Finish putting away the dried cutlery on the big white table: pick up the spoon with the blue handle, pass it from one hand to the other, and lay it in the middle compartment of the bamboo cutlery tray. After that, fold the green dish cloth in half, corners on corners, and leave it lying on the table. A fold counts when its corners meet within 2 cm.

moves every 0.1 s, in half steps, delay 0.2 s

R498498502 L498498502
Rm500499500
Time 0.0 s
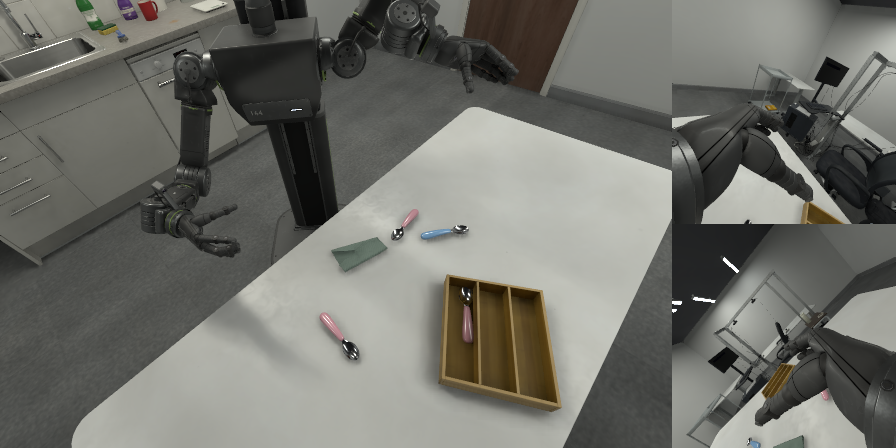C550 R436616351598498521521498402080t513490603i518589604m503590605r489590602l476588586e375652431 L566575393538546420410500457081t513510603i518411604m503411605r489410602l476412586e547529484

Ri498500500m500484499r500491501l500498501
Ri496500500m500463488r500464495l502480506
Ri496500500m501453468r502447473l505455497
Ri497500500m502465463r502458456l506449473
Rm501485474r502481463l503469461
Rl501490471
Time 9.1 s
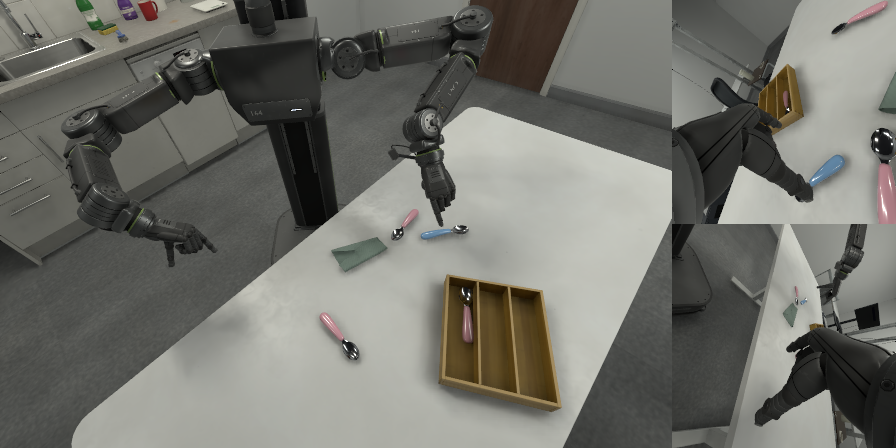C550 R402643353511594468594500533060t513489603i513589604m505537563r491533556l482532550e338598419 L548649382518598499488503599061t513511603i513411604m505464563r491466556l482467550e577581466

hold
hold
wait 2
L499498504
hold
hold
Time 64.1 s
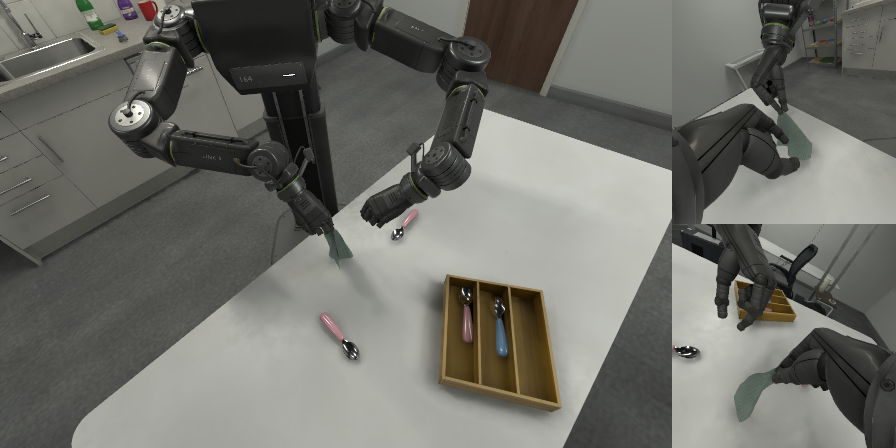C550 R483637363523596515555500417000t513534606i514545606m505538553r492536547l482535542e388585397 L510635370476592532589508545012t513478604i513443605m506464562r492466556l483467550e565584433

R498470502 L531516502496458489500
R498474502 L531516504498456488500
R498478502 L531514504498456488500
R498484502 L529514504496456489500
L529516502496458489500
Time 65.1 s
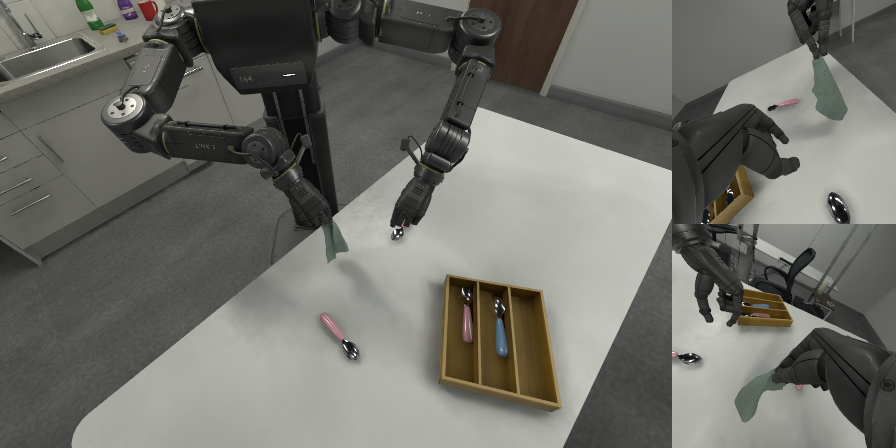C550 R483630363523596516555500417000t513534606i514545606m505538553r492536547l482535542e387581396 L523642370477597513549500587012t513478604i513443605m506464562r492466556l483467550e573576449

hold
hold
hold
hold
hold
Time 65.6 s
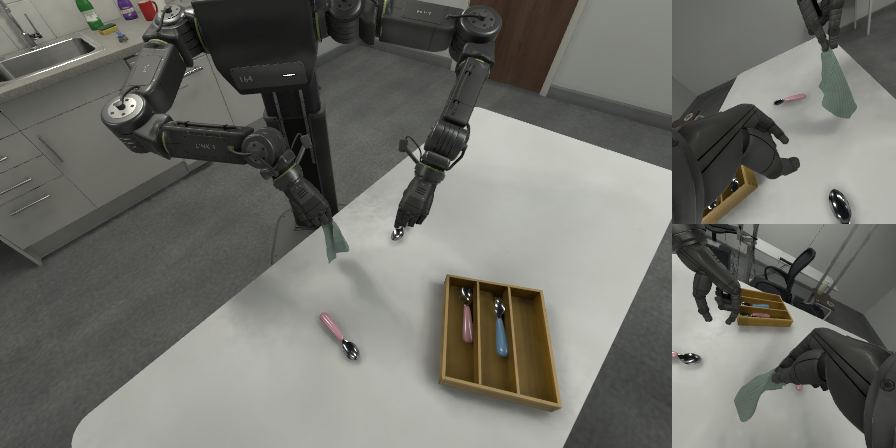C550 R483630363523596516555500417000t513534606i514545606m505538553r492536547l482535542e387581396 L524642370478597511543500590012t513478604i513443605m506464562r492466556l483467550e573576450

hold
hold
hold
hold
hold
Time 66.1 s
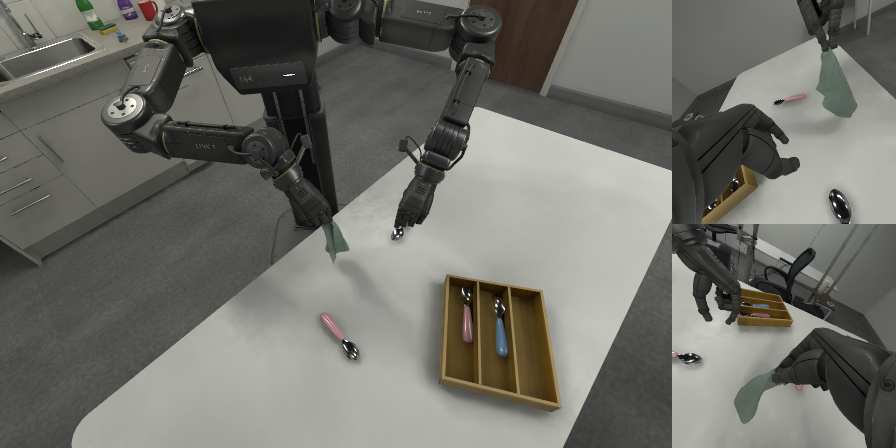C550 R483630363523596516555500417000t513534606i514545606m505538553r492536547l482535542e387581396 L524642370478597511543500590012t513478604i513443605m506464562r492466556l483467550e573576450

hold
hold
hold
hold
hold
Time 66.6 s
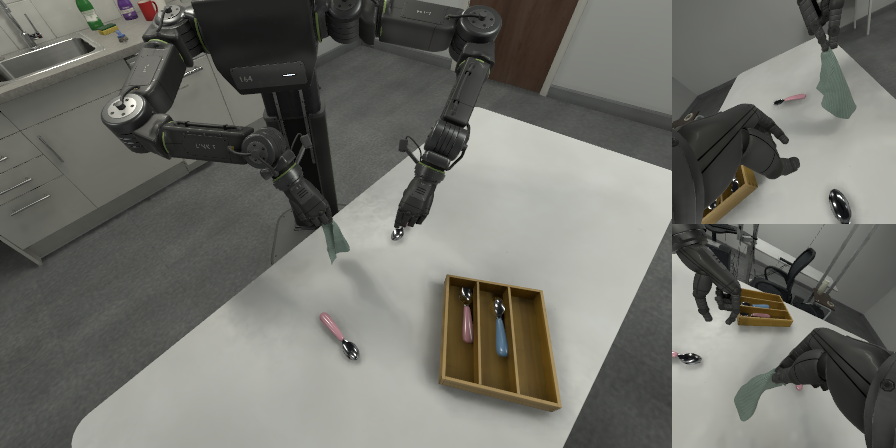C550 R483630363523596516555500417000t513534606i514545606m505538553r492536547l482535542e387581396 L524642370478597511543500590012t513478604i513443605m506464562r492466556l483467550e573576450

hold
hold
hold
hold
hold
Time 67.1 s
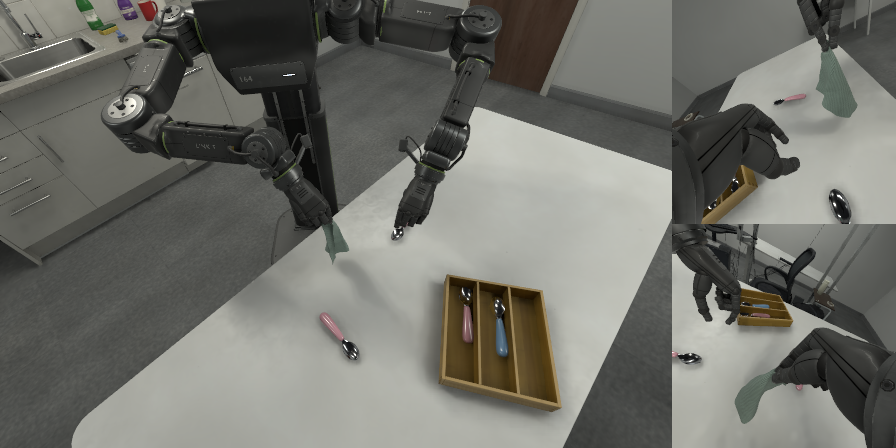C550 R483630363523596516555500417000t513534606i514545606m505538553r492536547l482535542e387581396 L524642370478597511543500590012t513478604i513443605m506464562r492466556l483467550e573576450

hold
hold
hold
hold
hold
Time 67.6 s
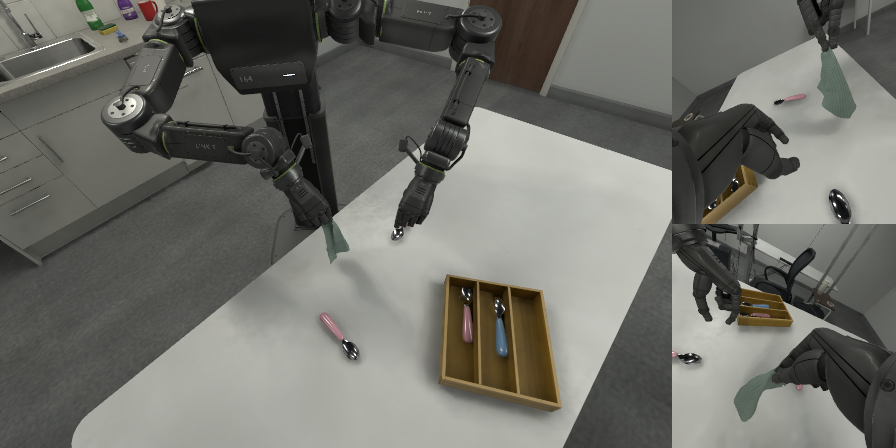C550 R483630363523596516555500417000t513534606i514545606m505538553r492536547l482535542e387581396 L524642370478597511543500590012t513478604i513443605m506464562r492466556l483467550e573576450

hold
hold
hold
hold
hold
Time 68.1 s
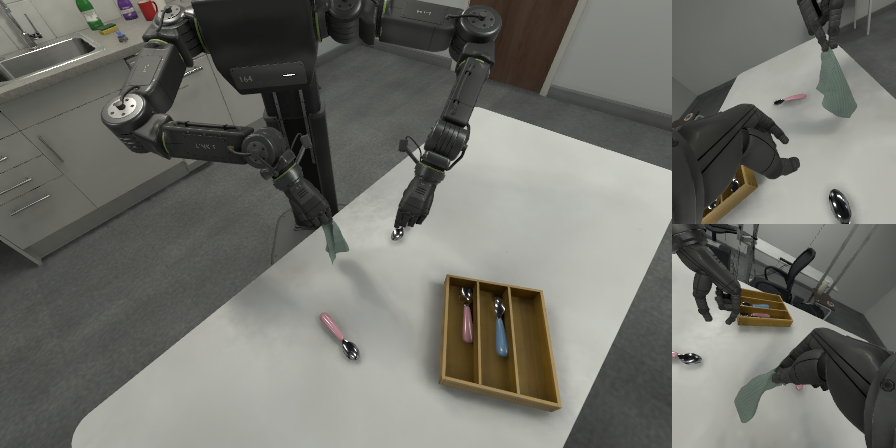C550 R483630363523596516555500417000t513534606i514545606m505538553r492536547l482535542e387581396 L524642370478597511543500590012t513478604i513443605m506464562r492466556l483467550e573576450

hold
R514498491495498495500e512500499
R534498478491494488500e528504498
R554500466486492483500
R565502460483490479500
R569502459483490477500
R571502456482490475500
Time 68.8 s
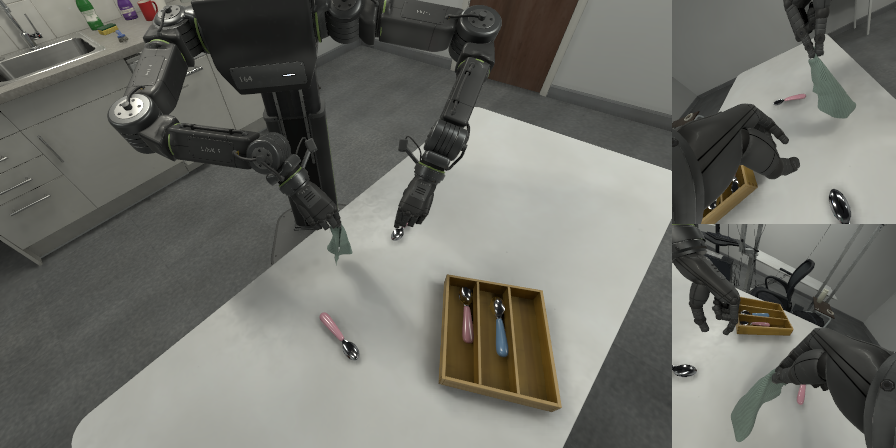C550 R489630359529595512558493419000t513534606i514545606m505538553r492536547l482535542e390582396 L524642370478597511543499590012t513478604i513443605m506464562r492466556l483467550e573576450

R569502457482490475500
R567502457481490476500
R554510466481492476500
R534518478481492476500
R498532500486496481500
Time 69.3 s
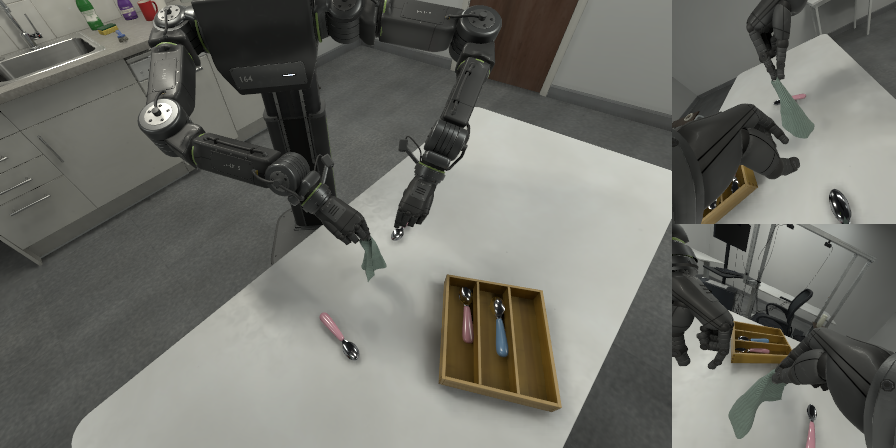C550 R504630350543590504561474425000t513534606i514545606m505538553r492536547l482535542e402586397 L524642370478597511543499590012t513478604i513443605m506464562r492466556l483467550e573576450

R466540522489498486500
R444548536494500489500
R439552541 L497498503
R439554541497500495500
R441558539
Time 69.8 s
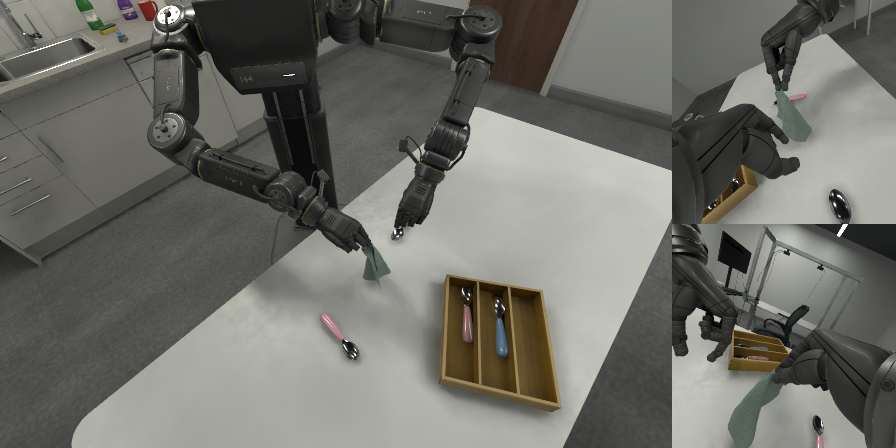C550 R502638351553585497559461430000t512534606i514545606m505538553r492536547l482535542e400596401 L524642370478597511543500590012t513478604i513443605m506464562r492466556l483467550e573576450

R442558537
R442560537500500498500
R445558538
R445560538502500500500
R445560538502500502500
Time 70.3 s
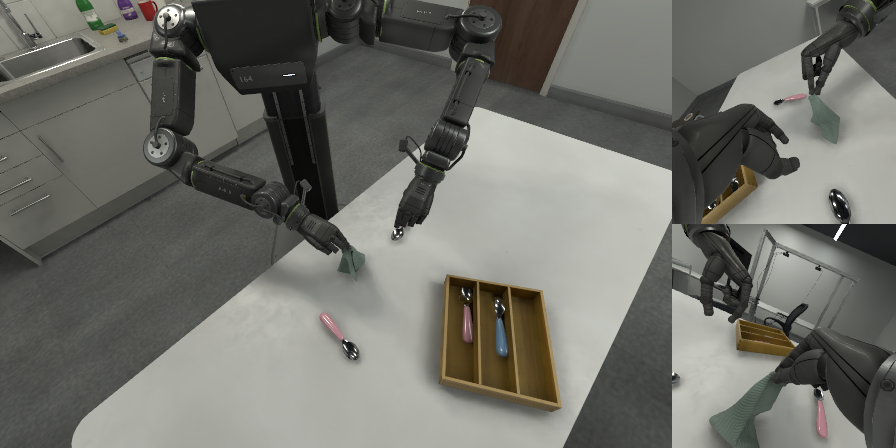C550 R490650358555584496558459430000t512534606i514545606m505538553r492536547l482535542e388608408 L524642370478597511543500590012t513478604i513443605m506464562r492466556l483467550e573576450

R444560536503498503500
R444560536503498505500
R444560536504500507500
R444560536506500507500
R446558536506500509500
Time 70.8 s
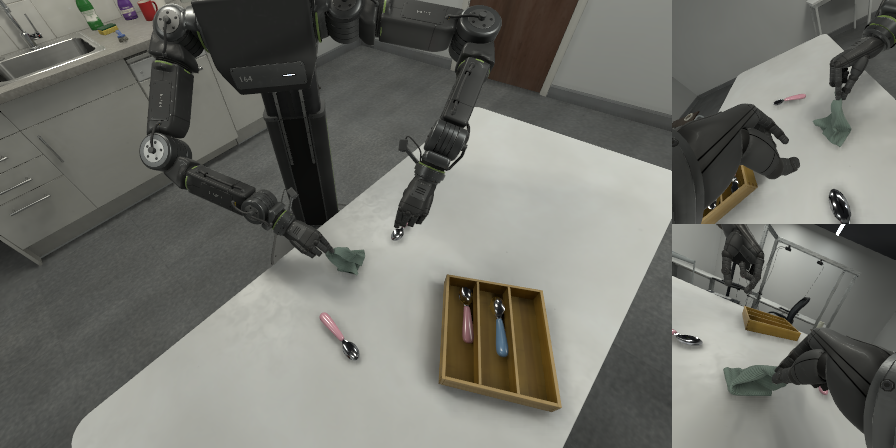C550 R479662365553585498559461430000t512534606i514545606m505538553r492536547l482535542e379615415 L524642370478597511543500590012t513478604i513443605m506464562r492466556l483467550e573576450

R450550533506500507500
R457542529506500507500
R471526518
R486514509
hold
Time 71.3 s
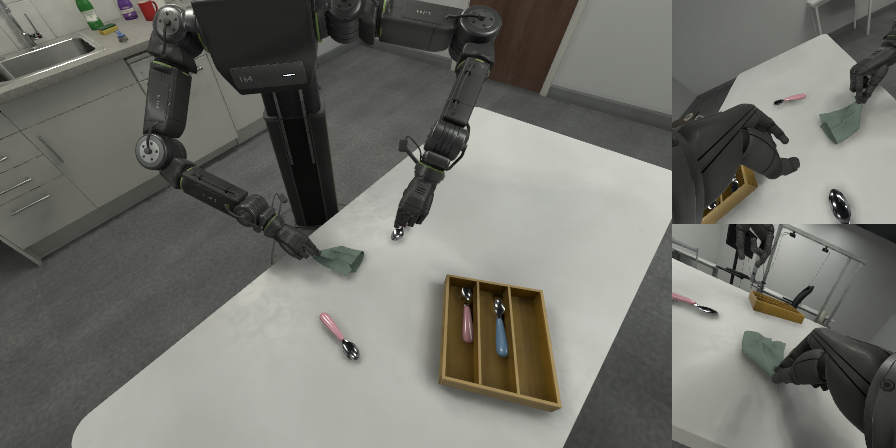C550 R469673372549587501561467428000t512534606i514545606m505538553r492536547l482535542e372618421 L524642370478597511543500590012t513478604i513443605m506464562r492466556l483467550e573576450

hold
R498498502
hold
R495496503 L490504500500498500500t500499500i500501500
R487496505 L475516497500496502500t500493499i501507499m500500499r500500499l500500499e494504483
R477494507 L458532493501492504500t500498500i500501500m499500500l500501500
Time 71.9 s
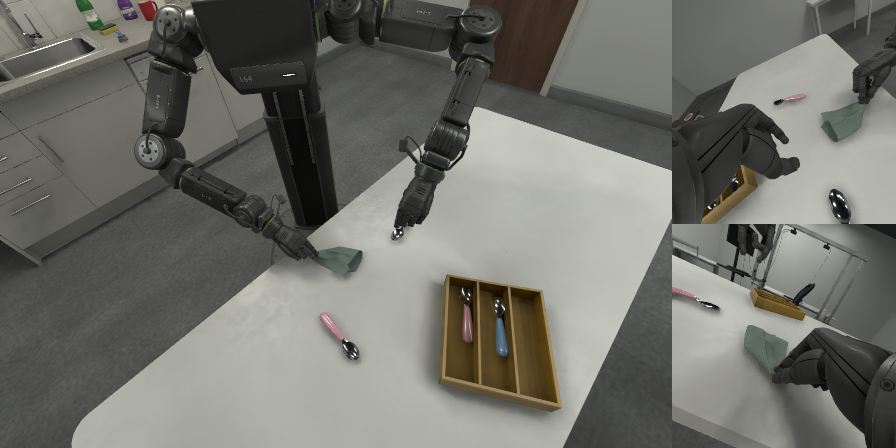C550 R468675373548588501561467428000t512534606i514545606m505538553r492536547l482535542e371618422 L524642370478597511543499590012t513478604i513443605m506464562r492466556l483467550e573576450

R469492509 L442544488501488506500t501492498i501507498m500500499l500500499
R461492510 L436550485501486506500t500502501i500498501m500500501r500501500l500500501
R457494511 L430554486502486508500
R455498511 L430554486502486508500
R459502511 L430554486502486508500t500502500
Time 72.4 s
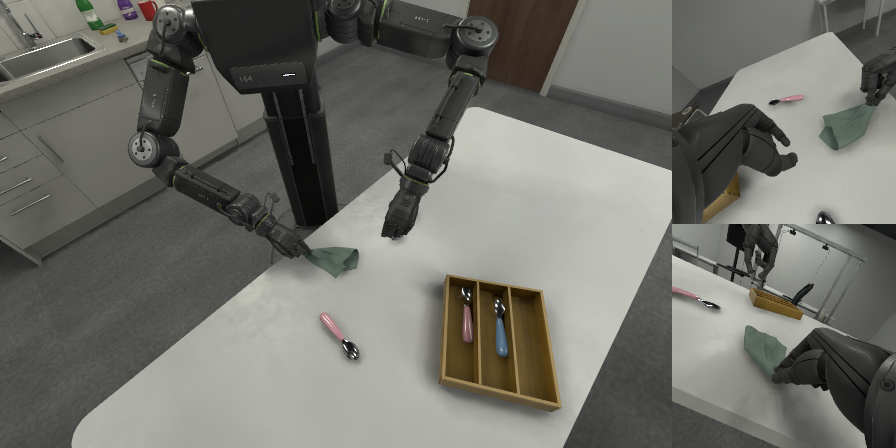C550 R463673374548588501561467428000t512534606i514545606m505538553r492536547l482535542e367617423 L515650367474596511537500593005t513473604i513447605m505464562r492466555l482467550e571579445

R466506511 L434550485501486506500
R470506511 L442544488501488506500
R477504507 L457532491
R487502505
hold
